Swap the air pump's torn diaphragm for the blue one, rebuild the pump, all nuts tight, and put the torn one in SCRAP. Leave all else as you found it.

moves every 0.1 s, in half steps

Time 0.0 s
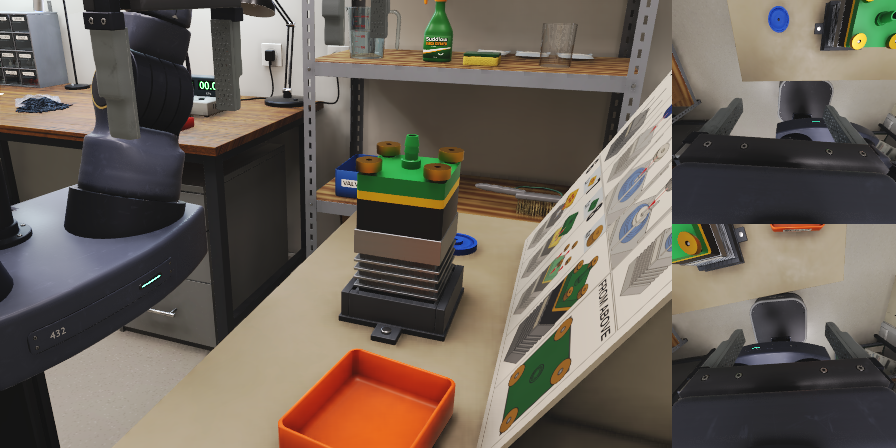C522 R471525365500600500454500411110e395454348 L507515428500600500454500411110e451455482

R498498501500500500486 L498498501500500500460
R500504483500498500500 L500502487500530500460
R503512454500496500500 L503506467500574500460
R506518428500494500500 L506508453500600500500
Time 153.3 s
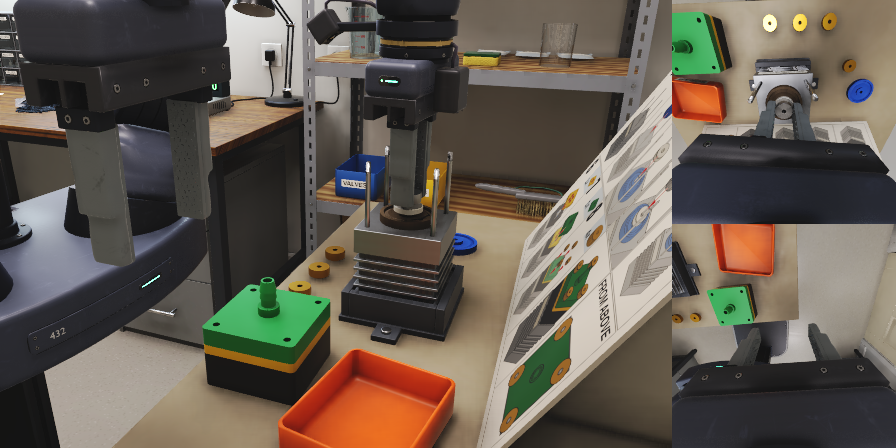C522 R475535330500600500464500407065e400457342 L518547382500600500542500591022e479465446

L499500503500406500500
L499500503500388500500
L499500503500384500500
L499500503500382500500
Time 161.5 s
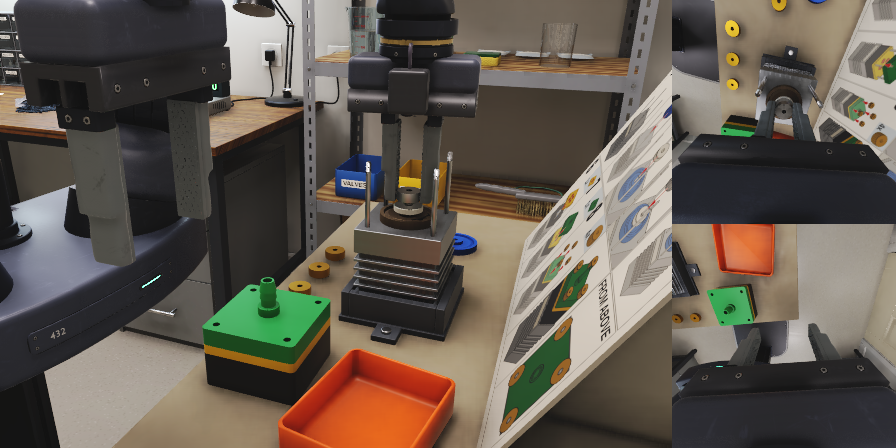C522 R475535330500600500464500407065e399456342 L518547382500600500599500485022e449467413

L498498501500432500509
hold
hold
L499500504500508500500
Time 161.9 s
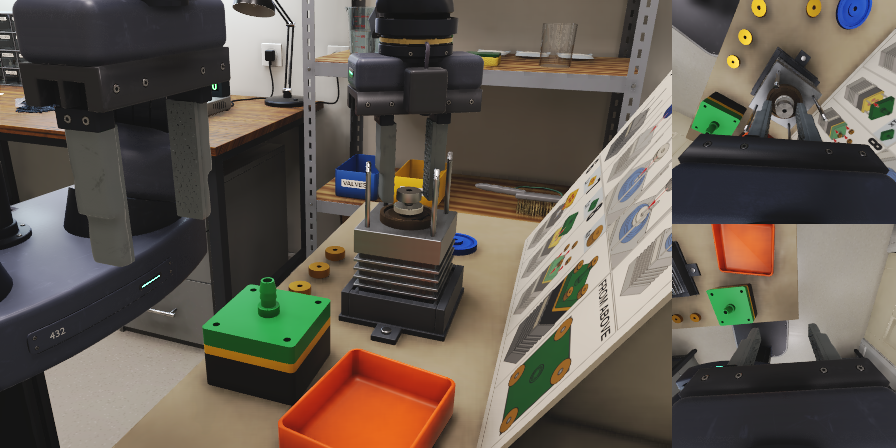C522 R475535330500600500464500407065e400456342 L518547382500600500599500516032e448469411

L499500503500548500500
L499498503500590500500
L499498503500610500500e520486531
L499498503500614500500
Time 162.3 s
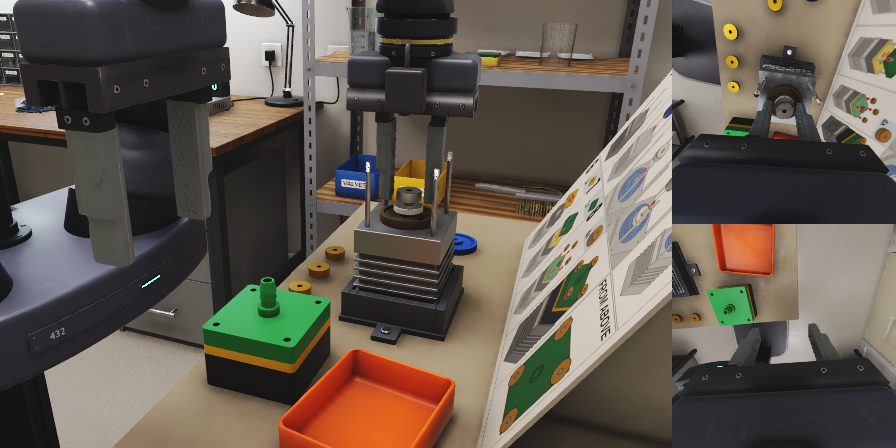C522 R475535330500600500464500407065e400457342 L518547382500600500591500459031e451466416

L498498501500610500500
L499498503500612500500
L499500503500614500500
L499500503500610500500e524492525
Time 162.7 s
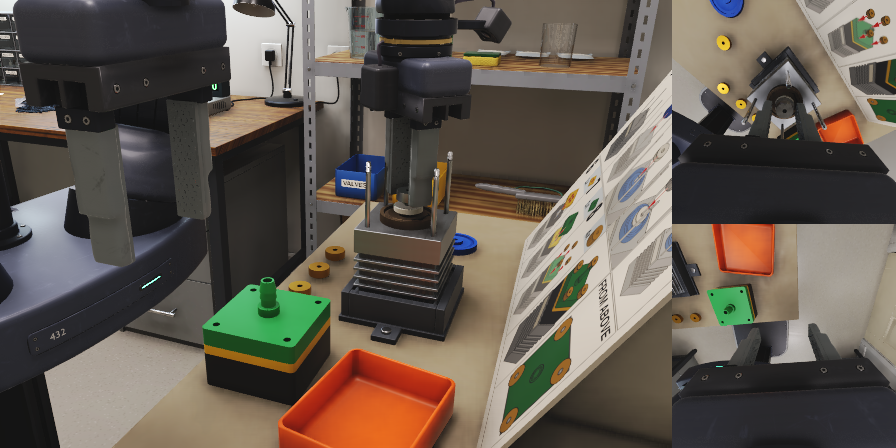C522 R475535330500600500464500407065e399457342 L518547382500600500540500408031e456463424

L498498501500612500500
L498498501500612500500
L499498503500612500500
L499498503500612500500
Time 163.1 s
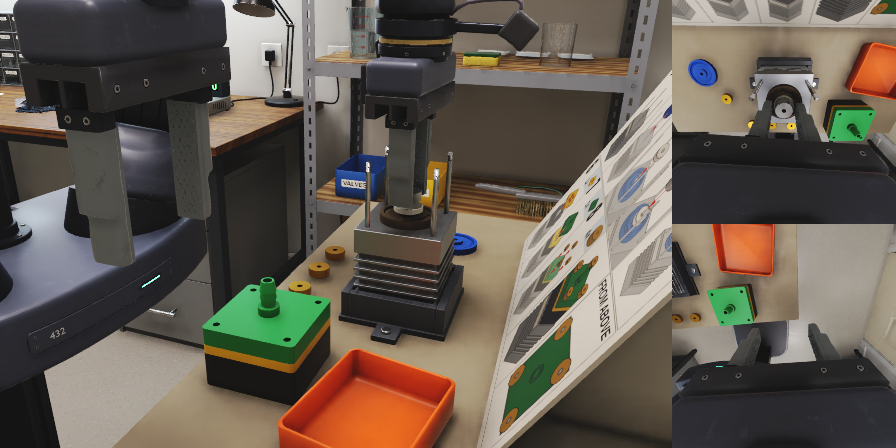C522 R475535330500600500464500407065e400456342 L518547382500600500447500415031e462462430

L499498503500612500500e522502520
L498500501500610500500
L498500501500614500500
L499498503500612500500
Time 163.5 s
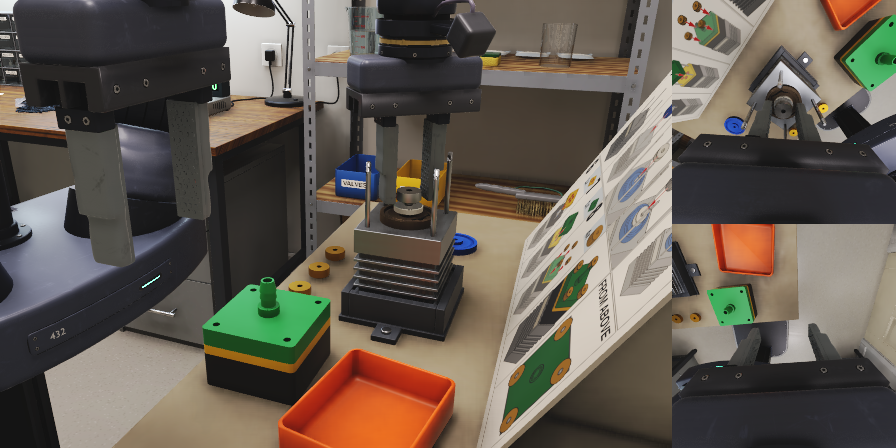C522 R475535330500600500464500407065e400457342 L518547382500600500401500484031e466462435

L499498503500612500500
L498498501500612500500
L498498501500614500500
L499498503500612500500e517504513
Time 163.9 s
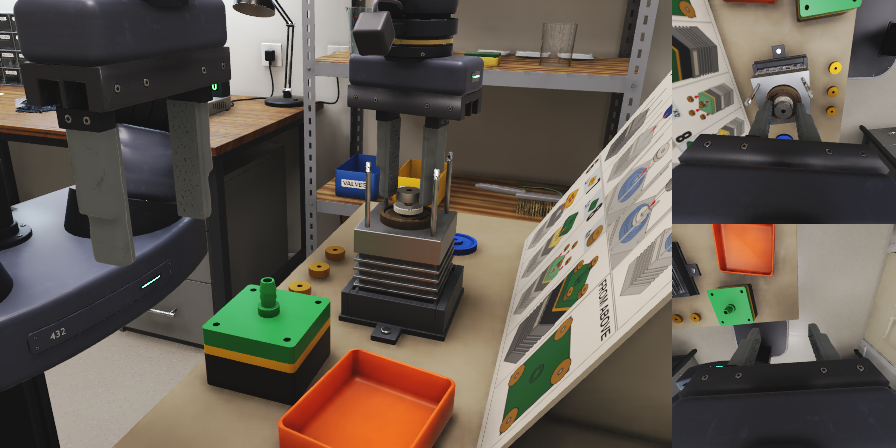C522 R475535330500600500464500407065e400457342 L518547382500600500424500564031e472463440

L499500503500612500500
L498500501500604500469
L499500503500564500500
L499498503499522498500
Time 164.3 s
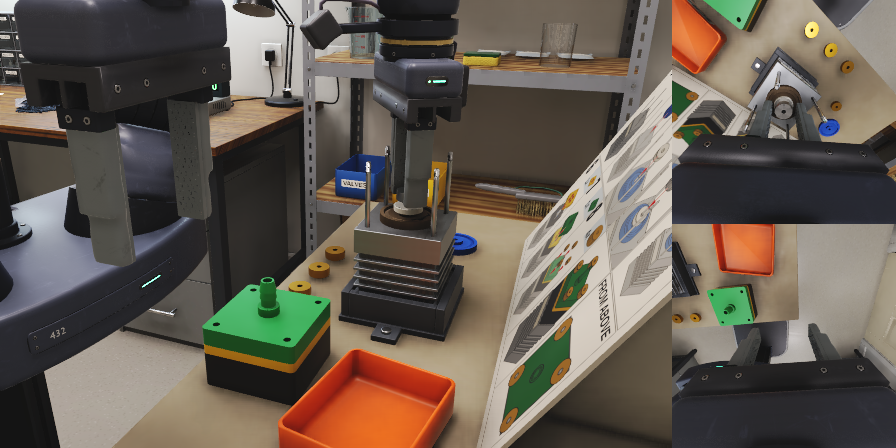C522 R475535330500600500464500407065e400456342 L518547382500600501481499598031e475464443

L498498501
hold
hold
L497498503500490500500
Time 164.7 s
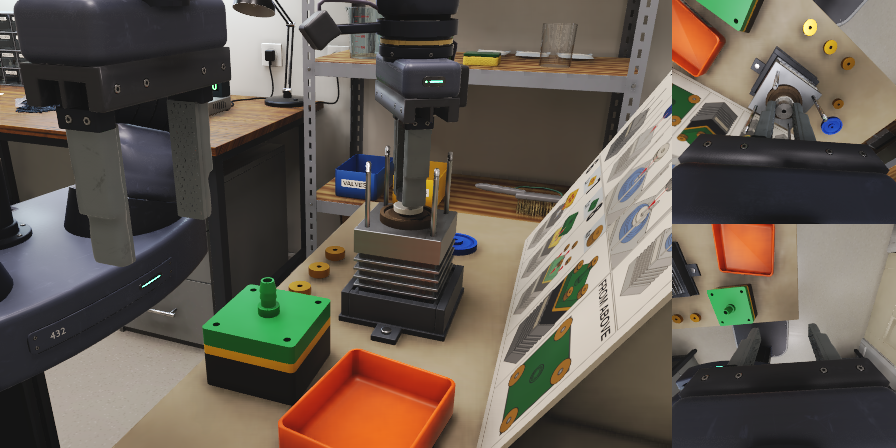C522 R475535330500600500464500407065e399456342 L518547382500600500484500599022e475464443

L497498503498452501500
L497498503498410501500
L497498503500390500500
L497498503500386500500e477496477
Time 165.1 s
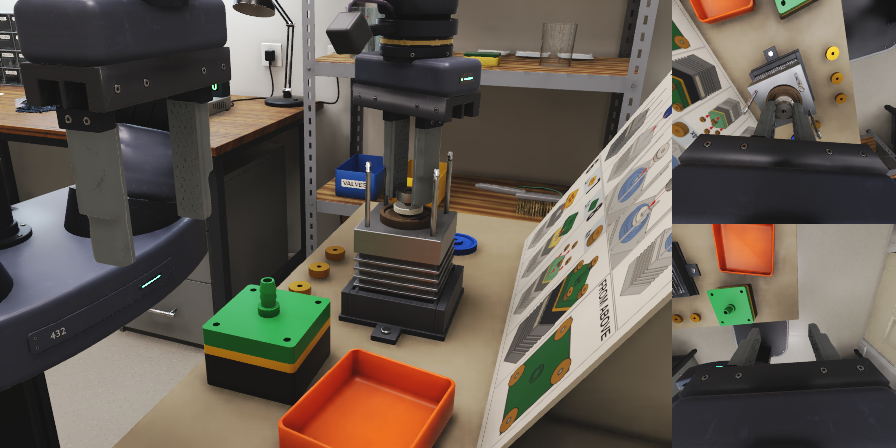C522 R475535330500600500464500407065e399456342 L518547382500600500427500568022e472463441

L499498503500386500500
L499498503500388500500
L499498503500386500500
L499498503500386500500
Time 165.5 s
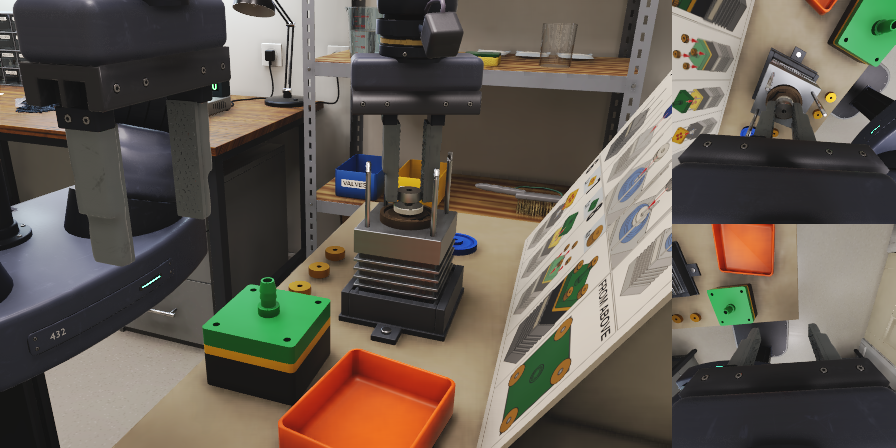C522 R475535330500600500464500407065e399457342 L518547382500600500400500501022e468462436

L499498503500386500500e475498473
L499498503500388500500
L499498503500386500500
L499498503498388501500
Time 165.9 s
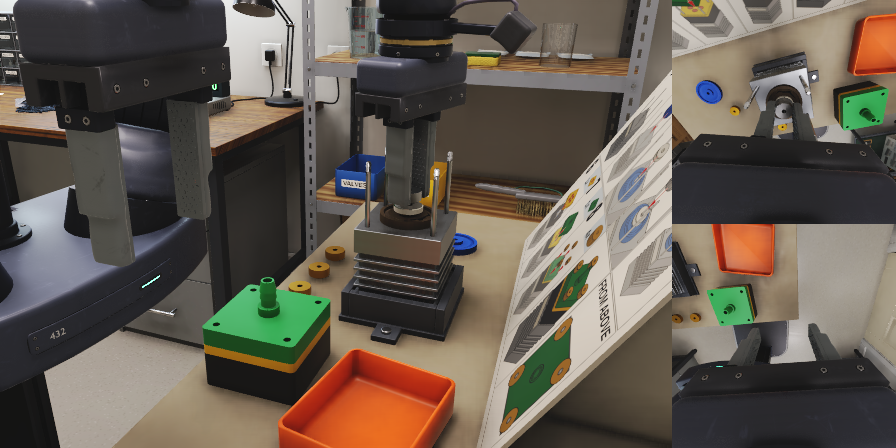C522 R475535330500600500464500407065e400457342 L518547382500600500444500417022e462462431

L499498503498390501500
L499498503500388500500e475506467
L499498503500386500500
L499498503500388500500
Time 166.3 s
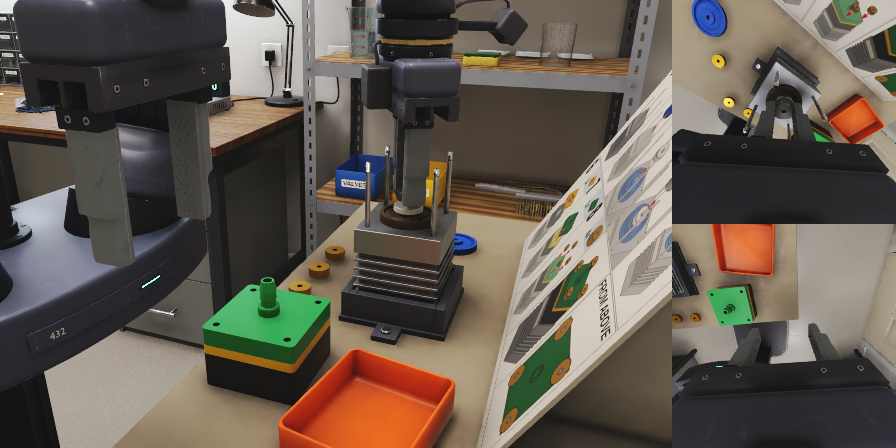C522 R475535330500600500464500407065e400457342 L518547382500600500526500403022e457463424

L499498503500390500500
L499498503500390500500e474514465
L499498503500388500500
L499498503500392500500
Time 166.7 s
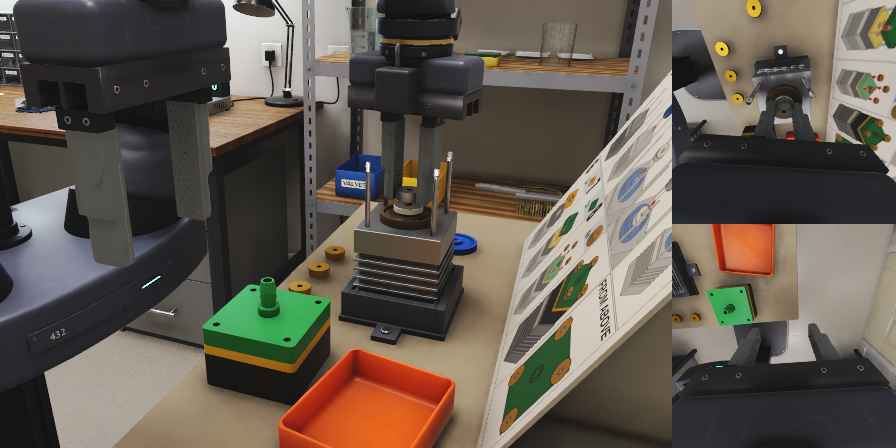C522 R475535330500600500464500407065e400457342 L518547382500600500584500446022e452465417

L499494503500408500500
L499494503500432500500
L499496503500464500500
L498498501500488500500
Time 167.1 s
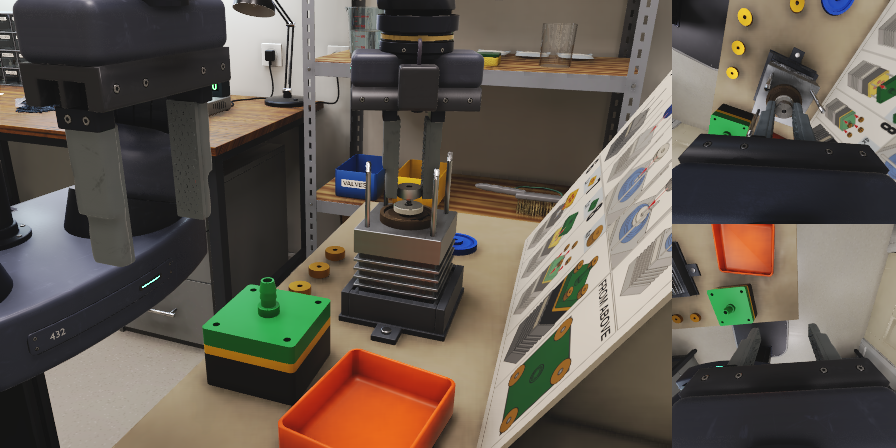C522 R475535330500600500464500407065e400457342 L518546382500600500600500496022e449467413

hold
L499498503
L499496503
L499490503
L499484503
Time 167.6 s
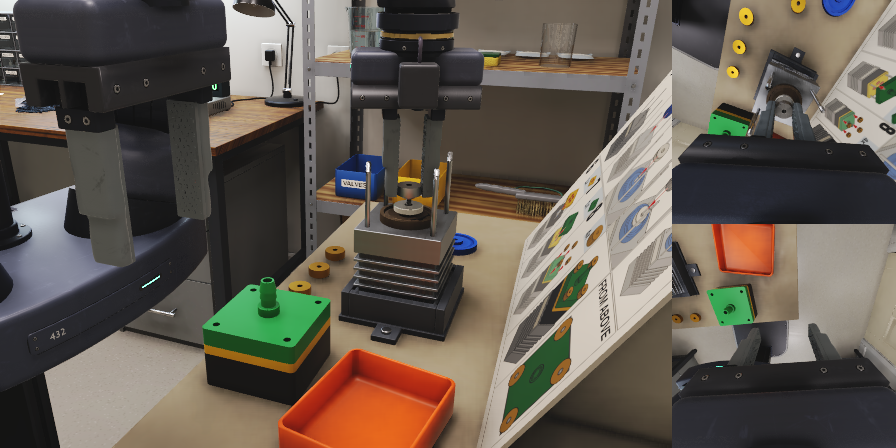C522 R475535330500600500464500407065e400457342 L518545382500600500600500496022e449467413

L499474503
L499464503
L499454503
L496448508500508500500
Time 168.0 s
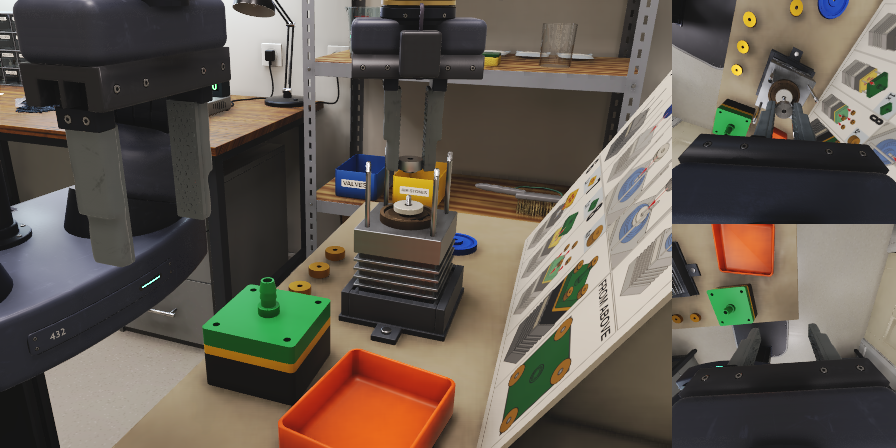C522 R475535330500600500464500407065e400457342 L518538382500600500600500496022e448466415

L494454543500542500500e494472541
L490470584500580500500e493456575
L487498609500600500500e498452599
L486526614500610500500e505460607
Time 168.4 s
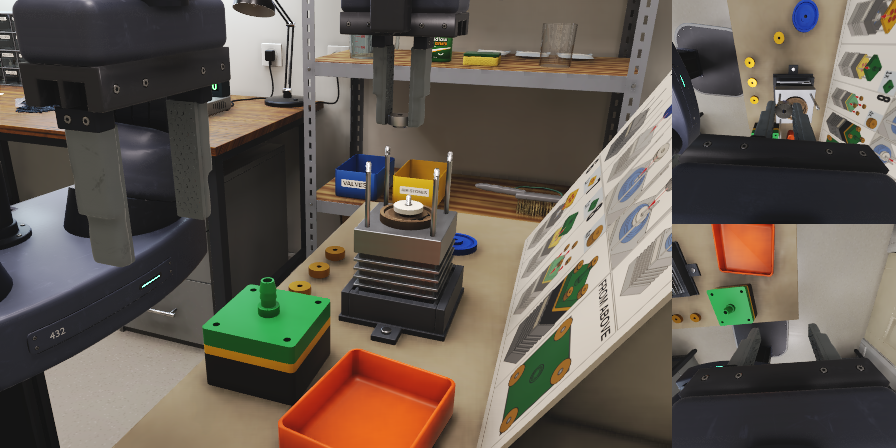C522 R475535330500600500464500407065e400456342 L516532397500600500585500447022e447457431

L488558600500614500500e515474594
L489584581502612499500
L492604558502614499500
L495612538500610500500
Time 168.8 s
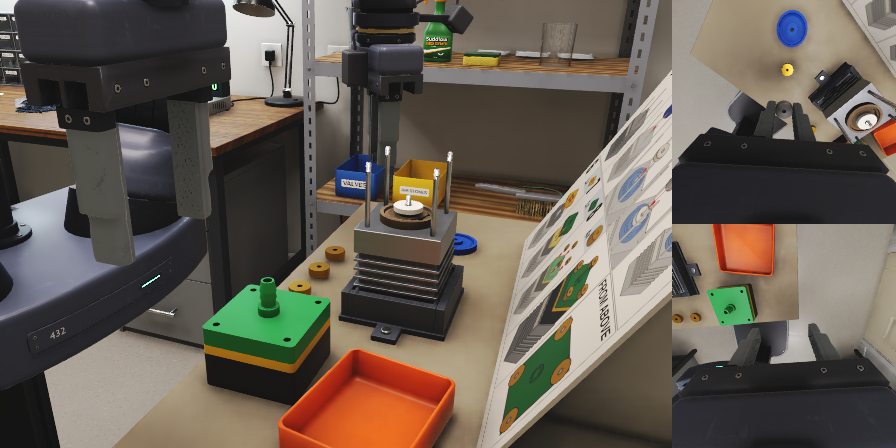C522 R475535330500600500464500407065e400457342 L514550416500600500514500401022e453454447

L497604520500590500500
L495594510500566500500
L498570505499534498500
L499544503499510498500
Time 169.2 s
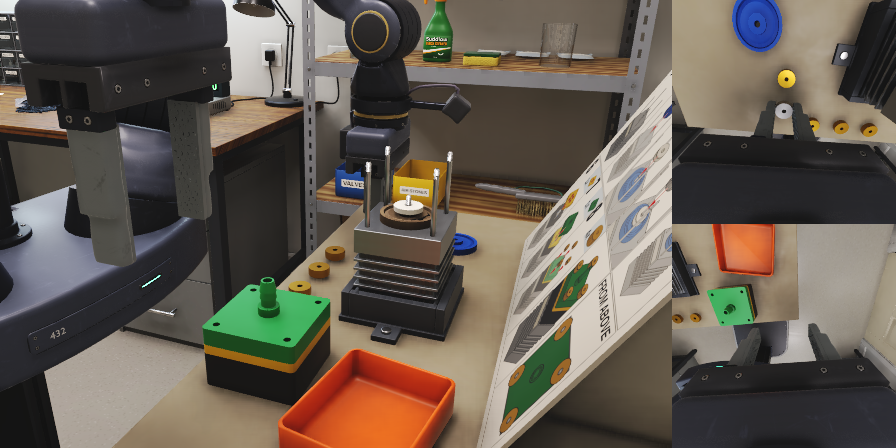C522 R475535330500600500464500407065e400457342 L514571418500600500464500407022e463458444

L498526501
L498514501500500500512
L498506501
hold
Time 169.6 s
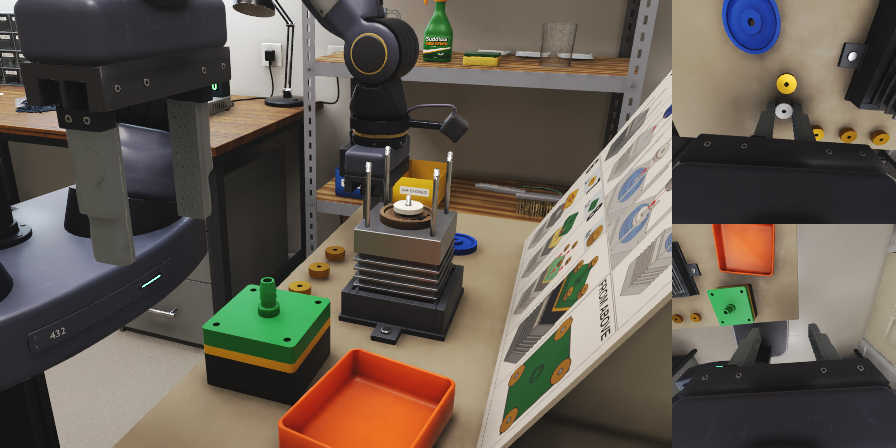C522 R475535330500600500464500407065e400457342 L514575419500600500463500407022e465459442

hold
hold
hold
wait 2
L499488503
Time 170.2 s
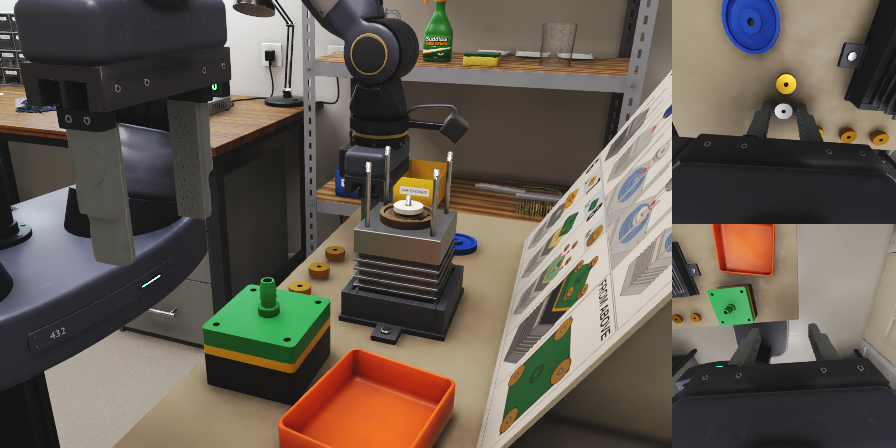C522 R475535330500600500464500407065e400457342 L514575418500600500463500407034e465459442

L499476503
L498462501
L500448500500500500506
L499422498e464482530
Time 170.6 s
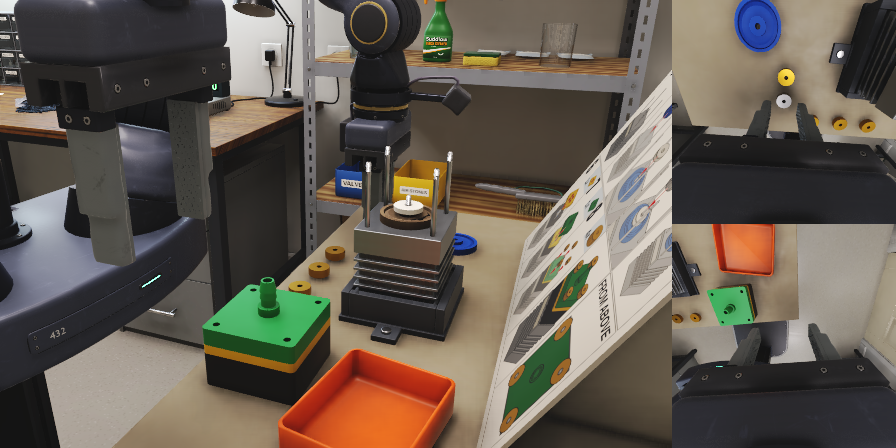C522 R475535330500600500464500407065e400457342 L514565418500600500463500407034e462457446

L498400494e458480537
L500386487
L502380476
L504384454
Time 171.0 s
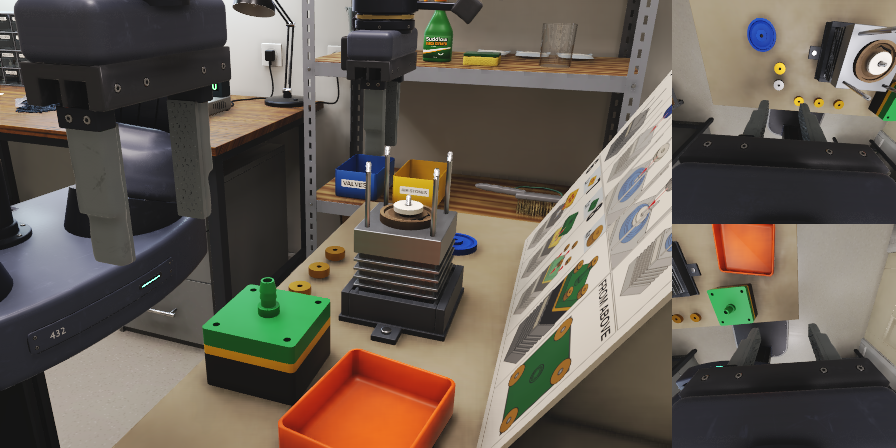C522 R475535330500600500464500407065e400457342 L514540414500600500463500407040e454453454

L508400429
L510440405
L511476385
L511516385
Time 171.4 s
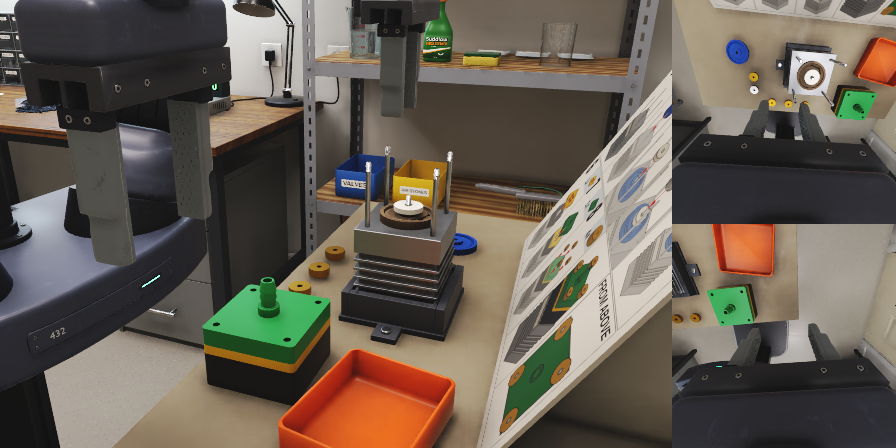C522 R475535330500600500464500407065e400457342 L517529392500600500463500407040e455455443

L511544400
L505562445e515526441
L500570483e507516468
L498562501
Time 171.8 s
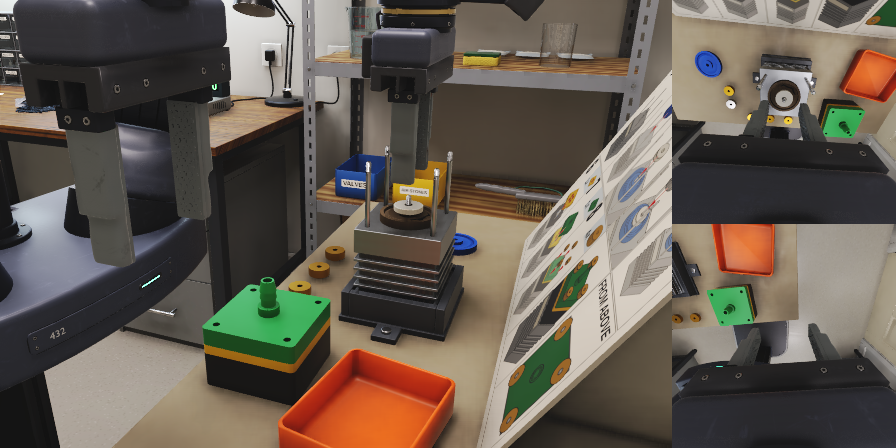C522 R475535330500600500464500407065e400456342 L518543382500600501463500407040e459461429

L499548503
L499530503
L499518503499500498460
L499508503
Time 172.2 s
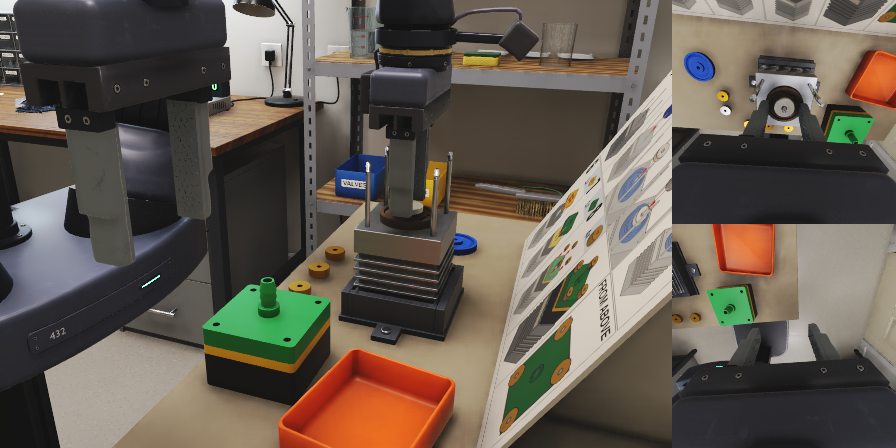C522 R475535330500600500464500407065e400457342 L518549382500600500463500407040e460462427

hold
hold
hold
hold
